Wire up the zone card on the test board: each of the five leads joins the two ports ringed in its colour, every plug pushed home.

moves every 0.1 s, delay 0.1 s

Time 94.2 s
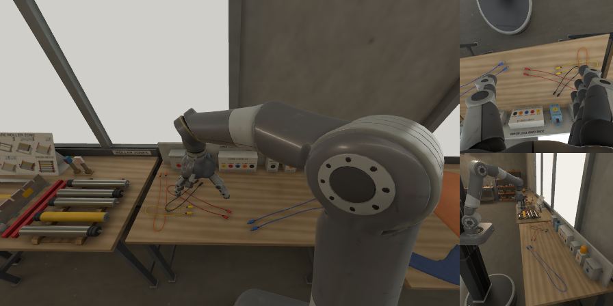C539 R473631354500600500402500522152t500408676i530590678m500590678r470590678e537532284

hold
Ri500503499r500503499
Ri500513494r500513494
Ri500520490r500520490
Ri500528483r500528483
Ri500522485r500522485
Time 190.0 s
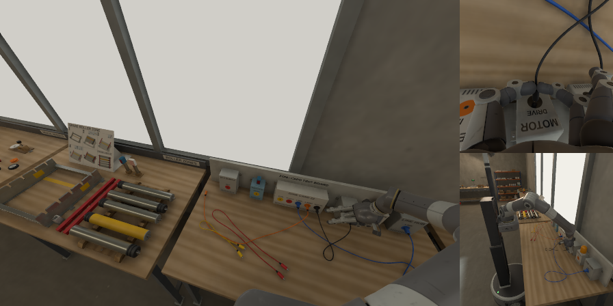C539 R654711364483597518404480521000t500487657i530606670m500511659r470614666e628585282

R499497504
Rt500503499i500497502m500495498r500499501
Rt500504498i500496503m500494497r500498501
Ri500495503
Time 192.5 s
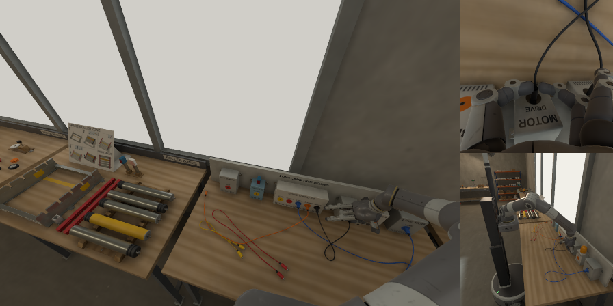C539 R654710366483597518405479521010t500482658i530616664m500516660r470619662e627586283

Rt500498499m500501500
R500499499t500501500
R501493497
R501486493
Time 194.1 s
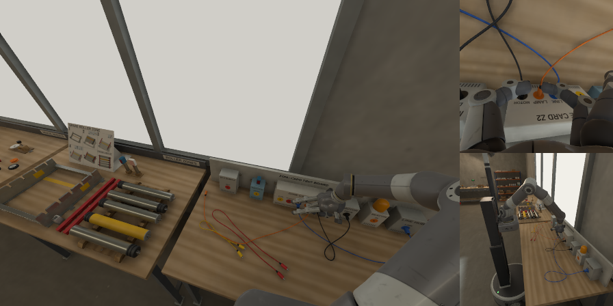C539 R607699370485598513403483517016t500479658i530625656m500519660r470625657e608562290

R439499518498497499500
R438499518
R439499517499498499500
R439499516499498499500
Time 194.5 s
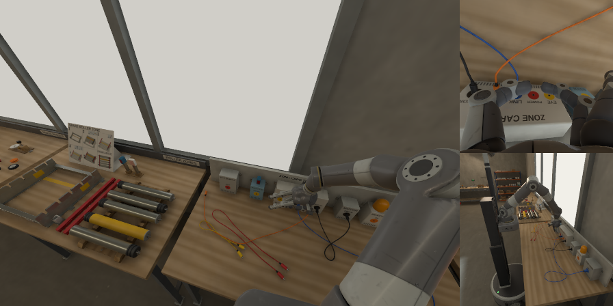C539 R580698378486598510402485514016t500479658i530625656m500519660r470625657e595559302

R439499517499498500500
R439499517499498500500e472504523
R439500516499498499500e470506523
R439501517499498499500e467507523
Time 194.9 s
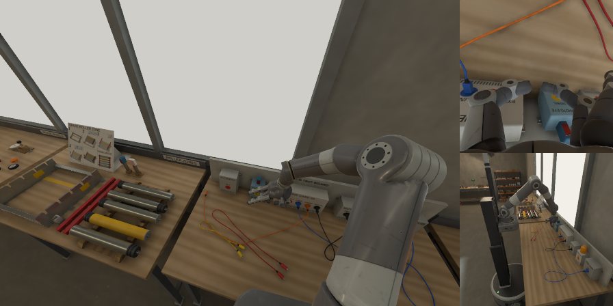C539 R552698385487599508402486512016t500479658i530625656m500519660r470625657e581559313

R439500517499498499500
R439500518499498499500
R439501517499498500500
R439501518499498500500
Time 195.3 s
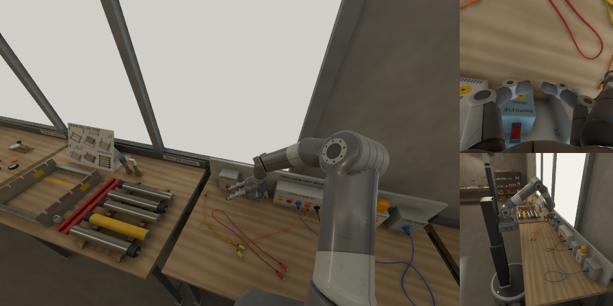C539 R525698393489599505401488509016t500479658i530625656m500519660r470625657e565563324

R440501519499498499500
R439501519499498499500
R439502519500498499500
R440502520500498499500
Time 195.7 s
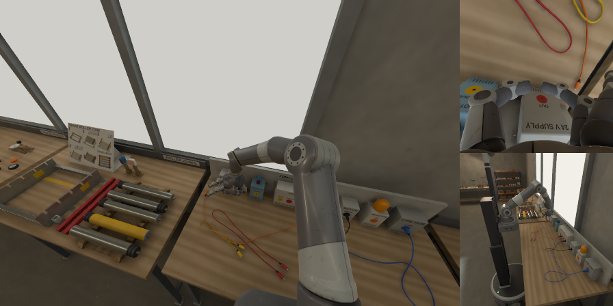C539 R498699401490599502401490506016t500479658i530625656m500519660r470625657e548572333

R444503520499498499500
R449504520499498499500
R456504519500498500500
R464504519501498500500
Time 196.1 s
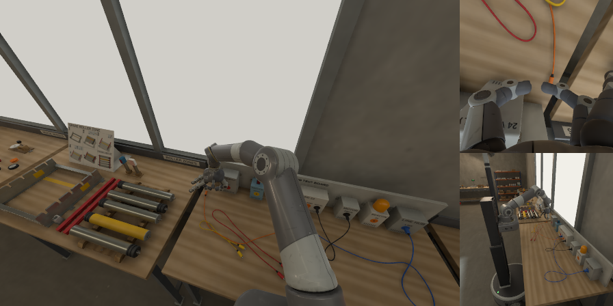C539 R473700410492600500400492504016t500479658i530625656m500519660r470625657e529586339

R477506519
R487508517
R495505510
hold
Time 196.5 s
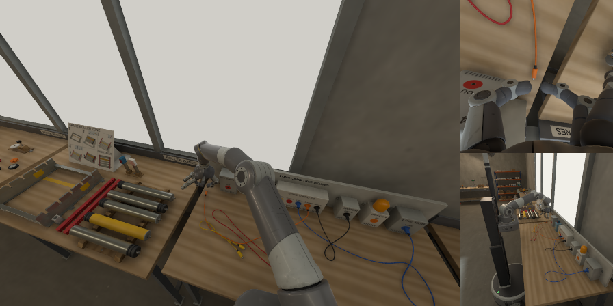C539 R461703418493600500400493502016t500479658i530625656m500519660r470625657e518600341

R500499501
R500499501500500500500
R500500500
hold
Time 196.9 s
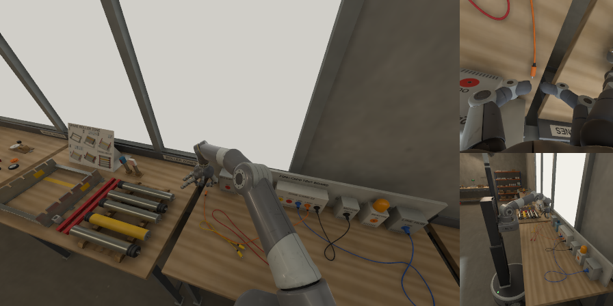C539 R461703419493600500400493502016t500479658i530625656m500519660r470625657e517601341

hold
hold
R500513495500503500500
R500526489500506500500
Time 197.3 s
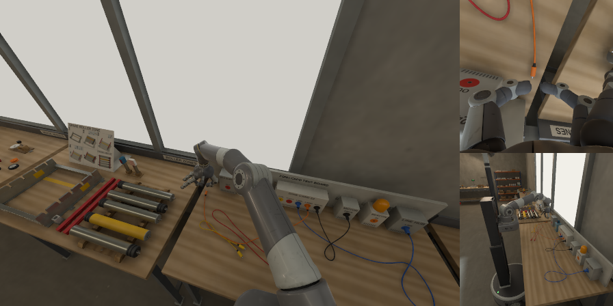C539 R461703419493600500400493502016t500479658i530625656m500519660r470625657e517601341

R500533488500506501500
R500533492500506501500
R501528496500504500500
R500520499
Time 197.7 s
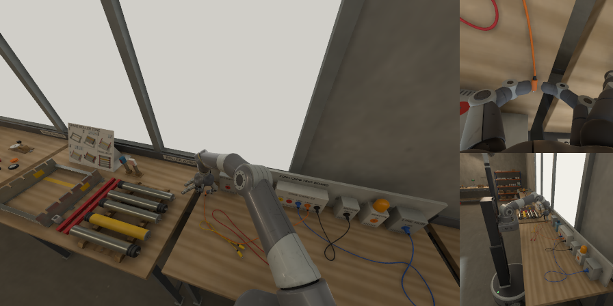C539 R461716415492600500401492511016t500479658i530625656m500519660r470625657e517604342

R500512500
R500507499
R500503500
R500502500
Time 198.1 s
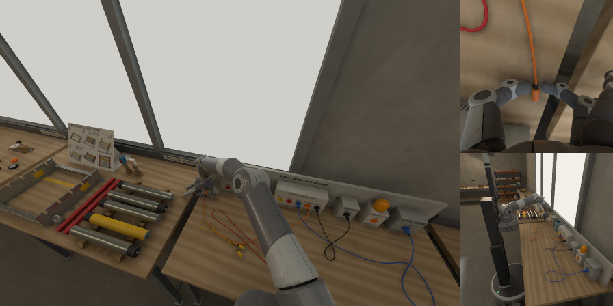C539 R461723415492600501401492512016t500479658i530625656m500519660r470625657e516608342

Rt500504500m500496500
Rm500495500
Rt500504500m500495500
Rt500504500m500495500
